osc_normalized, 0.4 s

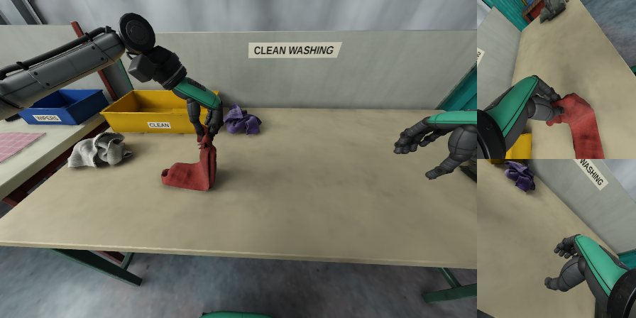R 440 -359 1001, 0 1 -100, 100 10 0, 59, tips 15 10 124, 21 84 126, 4 84 126, -12 85 122, -28 87 109. L 515 103 1003, -3 7 -100, -27 96 8, 2, tips 15 -36 126, 22 -54 127, 3 -54 126, -13 -48 122, -28 -49 109. Base. Head 3 32. Camera 176 4 1236, 73 4 -68, 5 -100 -1

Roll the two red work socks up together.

[0.000, 0.000, 0.000, 0.000, 0.000, 0.000, -0.24, 0.000, 0.000, 0.000, 0.000, 0.000, 0.000, 0.000, 0.000, 0.000, 0.000, 0.000, 0.000, 0.000, 0.000, 0.000, 0.057, -0.169, -0.162, 0.060, 0.021, 0.088, 1.00, 0.000, 0.000, 0.000, 0.000, 0.000, 0.000, 0.000, 0.000, 0.000, 0.000, 0.000, 0.000, 0.000, 0.000, 0.000, 0.000, 0.000, 0.000, 0.000, 0.000]
